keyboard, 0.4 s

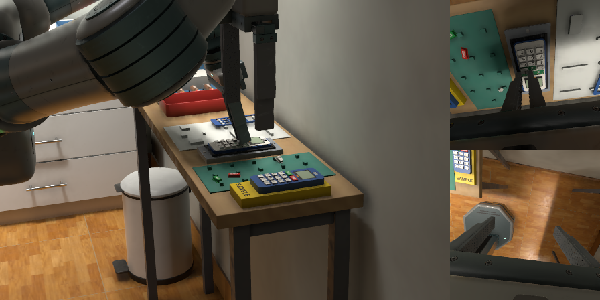R 22 301 1015, 0 100 0, 30 0 -95, 128. L 22 513 1516, 25 96 7, -28 0 96, 13. Camera 555, -1 34 94, 100 3 0

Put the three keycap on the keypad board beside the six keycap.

L> f6 x2
